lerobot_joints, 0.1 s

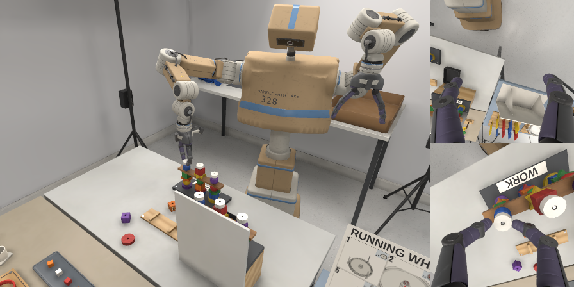R joints 116 48 -125 106 -70 12 101, 377 -361 953, 0 0 -100, 72 69 0, 31, tips 0 -25 146, 0 23 146. L joints 154 16 -131 85 -85 59 50, 376 250 1237, 3 0 -100, -1 100 0, 126, tips 0 75 146, 0 -74 147. Torso joints 529. Base. Camera 1353 46 1630, -84 -24 -49, -28 96 1
{"right_j1.pos": 116.3, "right_j2.pos": 48.2, "right_j3.pos": -125.2, "right_j4.pos": 106.4, "right_j5.pos": -70.3, "right_j6.pos": 11.6, "right_j7.pos": 101.5, "right_grip.pos": 24, "right_thumb_x.pos": 0.0, "right_thumb_y.pos": -24.6, "right_thumb_z.pos": 145.9, "right_index_x.pos": 0.0, "right_index_y.pos": 22.7, "right_index_z.pos": 146.1, "left_j1.pos": 154.4, "left_j2.pos": 16.2, "left_j3.pos": -130.5, "left_j4.pos": 85.1, "left_j5.pos": -84.7, "left_j6.pos": 58.6, "left_j7.pos": 49.6, "left_grip.pos": 100, "left_thumb_x.pos": 0.0, "left_thumb_y.pos": 74.6, "left_thumb_z.pos": 146.0, "left_index_x.pos": 0.0, "left_index_y.pos": -74.1, "left_index_z.pos": 146.5, "t1.pos": 529.1, "forward.pos": 0.0, "left.pos": 0.0, "turn_left.pos": 0.0}

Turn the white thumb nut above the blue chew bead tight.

{"right_j1.pos": 118.8, "right_j2.pos": 46.8, "right_j3.pos": -129.4, "right_j4.pos": 106.6, "right_j5.pos": -67.3, "right_j6.pos": 12.9, "right_j7.pos": 74.2, "right_grip.pos": 25, "right_thumb_x.pos": 0.0, "right_thumb_y.pos": -24.6, "right_thumb_z.pos": 146.5, "right_index_x.pos": 0.0, "right_index_y.pos": 23.7, "right_index_z.pos": 146.1, "left_j1.pos": 154.5, "left_j2.pos": 16.1, "left_j3.pos": -130.7, "left_j4.pos": 84.9, "left_j5.pos": -84.8, "left_j6.pos": 58.9, "left_j7.pos": 49.3, "left_grip.pos": 100, "left_thumb_x.pos": 0.0, "left_thumb_y.pos": 74.5, "left_thumb_z.pos": 146.0, "left_index_x.pos": 0.0, "left_index_y.pos": -74.1, "left_index_z.pos": 146.5, "t1.pos": 528.2, "forward.pos": 0.0, "left.pos": 0.3, "turn_left.pos": 0.0}
